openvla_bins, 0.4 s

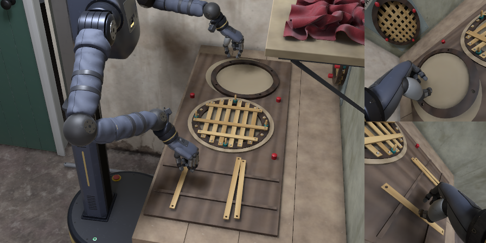R 16 163 1731, -2 85 52, 99 10 -14, 11, tips 15 29 124, 15 65 126, 6 43 74, -10 40 66, -22 39 60. L 225 -292 2185, 1 77 64, -98 -13 17, 12, tips 15 -28 124, 15 -66 126, 6 -44 74, -10 -40 66, -21 -39 60. Base. Camera 1285, -1 -77 -63

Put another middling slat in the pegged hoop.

124 140 125 127 137 134 29 128 128 128 128 128 128 128 128 128 128 128 128 128 128 128 128 128 128 128 128 128 31 128 128 128 128 128 128 128 128 128 128 128 128 128 128 128 128 128 128
